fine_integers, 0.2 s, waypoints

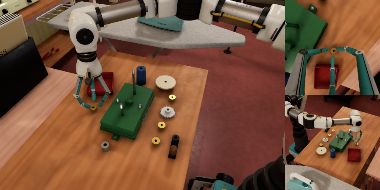R 688 37 41, 5 6 -100, 99 12 6, 33, tips 0 -23 199, 20 12 200, -19 11 199. Camera 286 424 598, 32 -64 -70, -90 -44 -1
68773,3672,4088,-20789,-23511,-1169,3338,0,-2343,19908,2048,1171,19972,-1916,1132,19938

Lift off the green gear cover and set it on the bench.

64697,2157,7567,-20908,-23436,-737,3611,0,-2398,19906,2152,1243,19968,-2127,1209,19937
